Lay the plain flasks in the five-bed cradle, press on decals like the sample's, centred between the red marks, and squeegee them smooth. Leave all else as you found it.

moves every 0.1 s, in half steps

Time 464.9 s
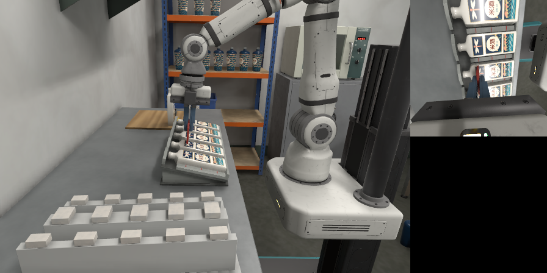C520 R488566442493600500600507501004e574466450

hold
R500502500
hold
hold
R500502500
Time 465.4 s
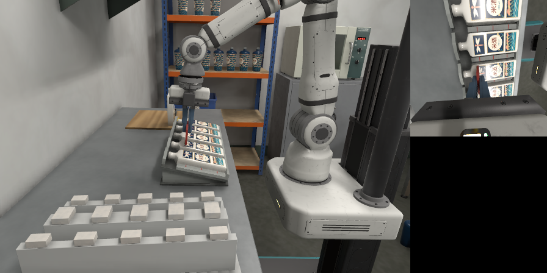C520 R487567441493600500600507501004e573466450

R498504501
R496508501
R496508501
R496510501
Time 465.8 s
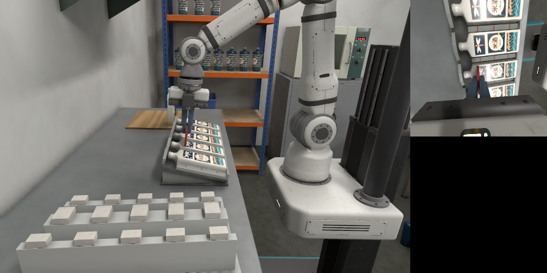C520 R487567441493600500600507501004e572466450

hold
R498512501
R504512501
R513514500
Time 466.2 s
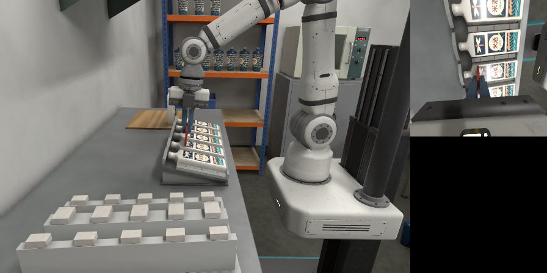C520 R487568441492600500600508501004e572466450

R523516501
R534518502
R542520501
R540520500
